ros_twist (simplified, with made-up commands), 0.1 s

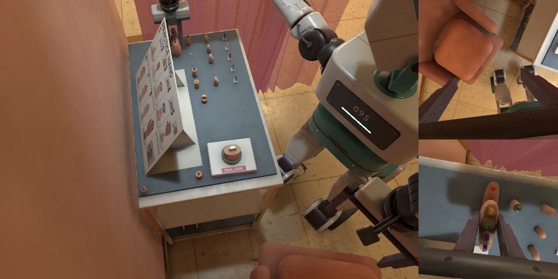R 287 -700 828, 0 0 -100, -90 44 0, 32. L 395 194 1076, 0 0 -100, 0 -100 0, 128. Base. Camera 709 115 1742, -26 -37 -89, -80 60 -1

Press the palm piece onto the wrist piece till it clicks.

right_twist: {linear: {x: -0.005, y: 0.008, z: 0.080}, angular: {x: 0.00, y: 0.00, z: 0.00}}
right_gripper: {position: 0.021}
left_twist: {linear: {x: 0.000, y: 0.000, z: 0.000}, angular: {x: 0.00, y: 0.00, z: 0.00}}
left_gripper: {position: 0.128}
cmd_vel: {linear: {x: 0.000, y: 0.000}, angular: {z: 0.00}}
